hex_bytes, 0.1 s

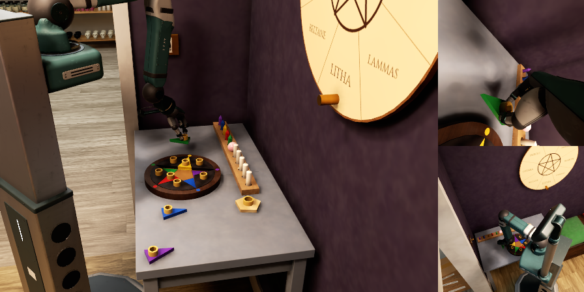R -131 693 1415, 33 93 -16, 32 5 95, 12, tips 15 27 124, 16 64 125, 7 45 64. Base. Camera 782, 0 46 89, 100 -1 0

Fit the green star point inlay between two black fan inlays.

7CE6B182583C83F8C3FFF800800800800800800800800800800800800
